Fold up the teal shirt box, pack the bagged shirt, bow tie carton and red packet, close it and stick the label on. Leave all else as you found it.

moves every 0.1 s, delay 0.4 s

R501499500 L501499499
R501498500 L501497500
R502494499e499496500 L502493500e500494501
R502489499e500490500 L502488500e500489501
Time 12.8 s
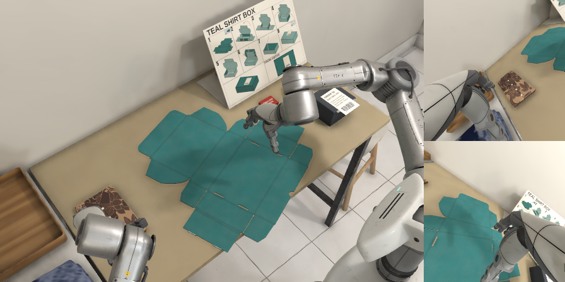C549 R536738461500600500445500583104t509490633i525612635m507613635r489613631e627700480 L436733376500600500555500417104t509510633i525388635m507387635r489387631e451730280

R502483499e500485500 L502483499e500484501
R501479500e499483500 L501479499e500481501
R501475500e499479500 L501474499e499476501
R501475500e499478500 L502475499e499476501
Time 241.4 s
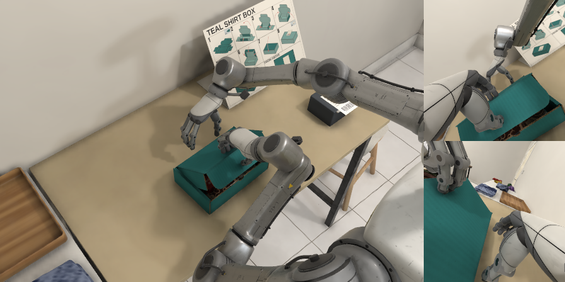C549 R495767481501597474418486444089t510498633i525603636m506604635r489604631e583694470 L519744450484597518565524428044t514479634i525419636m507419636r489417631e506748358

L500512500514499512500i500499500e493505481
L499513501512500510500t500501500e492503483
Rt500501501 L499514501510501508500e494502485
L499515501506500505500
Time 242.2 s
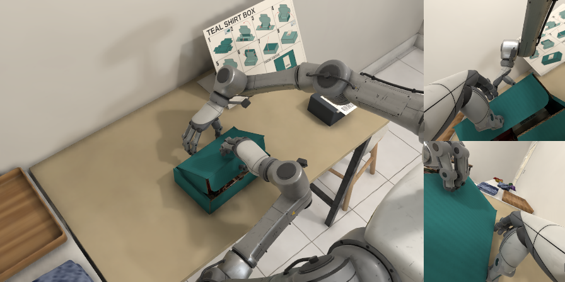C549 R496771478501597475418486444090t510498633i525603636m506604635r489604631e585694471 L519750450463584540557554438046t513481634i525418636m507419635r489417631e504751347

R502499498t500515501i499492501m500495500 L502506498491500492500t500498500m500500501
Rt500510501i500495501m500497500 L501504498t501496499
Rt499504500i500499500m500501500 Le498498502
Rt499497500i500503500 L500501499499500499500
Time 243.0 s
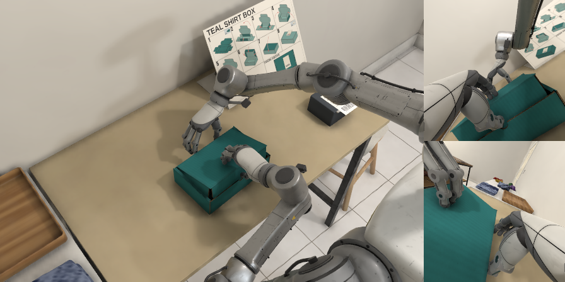C549 R496771479501597475418486444074t512508635i524597637m506600635r489604631e585694472 L520757449468588535560548435046t514480634i525418636m507417636r489417631e506753345

Rt499495500m500501500 L501498498491500493500
Ri500501500 L501497498489500490500i500501499m499503499
R501498499 L502497497490500490500t500501500
R499493502t500498500i500502500m500501500 L503504497490500491500
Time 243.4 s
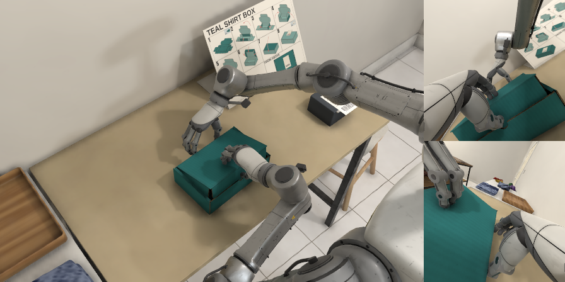C549 R496771478501597475418486444080t511505634i524600636m506602635r489604631e585694471 L520758449468588535560547435046t514480634i525418636m507417636r489417631e505753345

R498486505i500501500 L503511497491500492500i500499500e503499506
R504474511t500499499 L502514497493500494500i500499501
R513464514e513471515 L501512497496500496500m501504500
R522461516501502501500e525461525 L501511498497500498500
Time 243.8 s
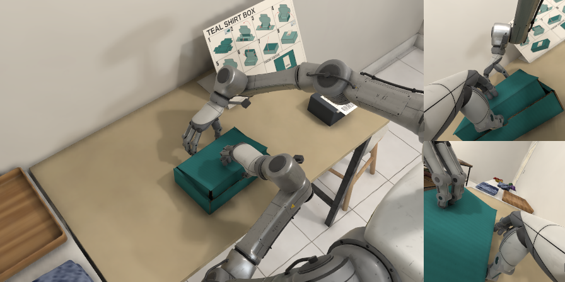C549 R496771478501597475418486444086t510500634i525602635m506603635r489604631e585694471 L521757448478595524564532430045t514479634i525419635m506417636r489417631e507753349

R528466515502505501500 L501510499498500498500
R534476512503509503500 L501507499
R539485509504513504500 L501504499
R543491508504516504500 L501498500
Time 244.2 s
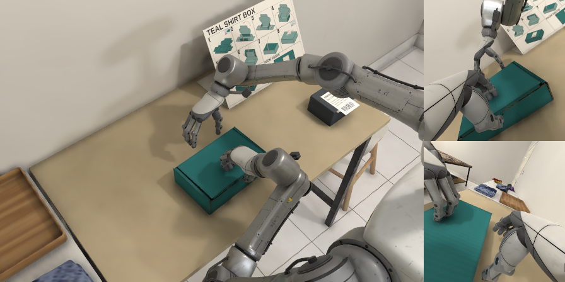C549 R497762483501597475418486444088t510499634i525604635m506603635r489604631e587687475 L522762447489599512567516427045t514480634i525418635m506418635r489417631e509753350

R544493507505517505500 L501489500
R544494506505517505500 L500474500
R544493504505517505500 L500465498m500498500
R541494502505517504500 L501475498e497492515
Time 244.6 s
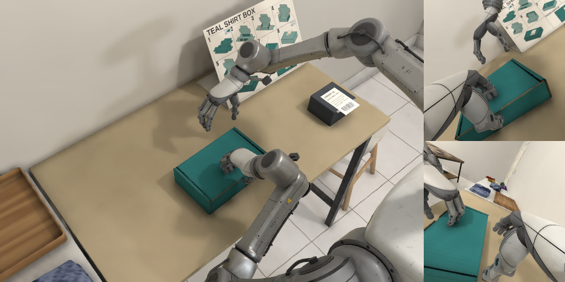C549 R508752488495598479414486452089t510499633i525604635m506604635r489604631e608671487 L522764447490599511567515427045t514480634i525418636m507419635r489417631e509753349

R539496500504517504500 L500490499
R535498496503517504500
R531500492501517504500
R529501489501518504500
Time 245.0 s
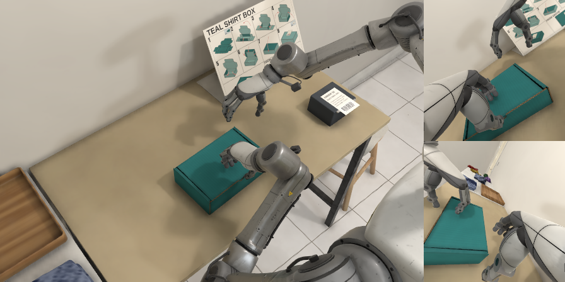C549 R528749493483598491405481477089t510499633i525604635m506604635r489604631e636664492 L522755447491599511567514427044t514480634i525418636m507421635r489417631e509752354

R528502489501518504500 L500499498
R528501489500518505500
R526501489500516504500
R516501492500510502500
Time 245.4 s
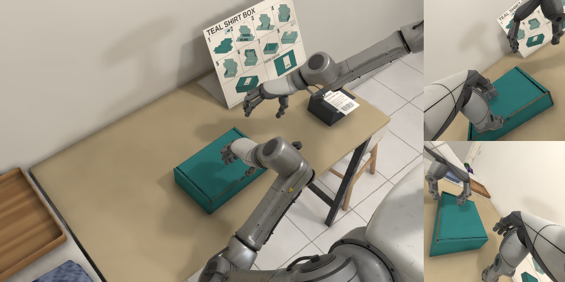C549 R542747493477597500403477498089t510499633i525604635m506604635r489604631e656664491 L522753447491599511567514427045t514480634i525418636m507419635r489417631e508751355

R505500496
hold
R499500499500500500500
hold
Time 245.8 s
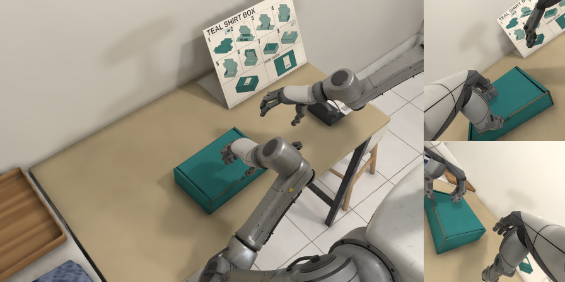C549 R554748490471595507407470523089t510499633i525604635m506604635r489604631e670668487 L522753447491599511567514427045t514480634i525418636m507419635r489417631e508751355

hold
hold
R500499499
hold
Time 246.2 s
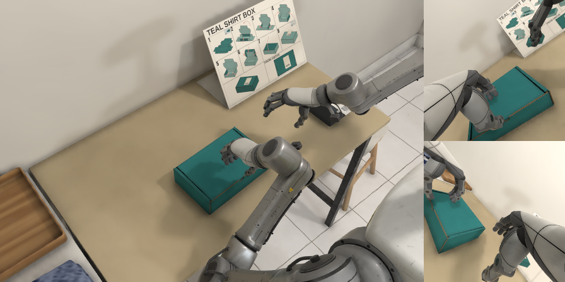C549 R556749489470595509409469529089t510499633i525604635m506604635r489604631e672669487 L522753447491599510567514427045t514480634i525418636m507419635r489417631e508751355

R500498499 L499499499
hold
hold
hold
Rm500499500
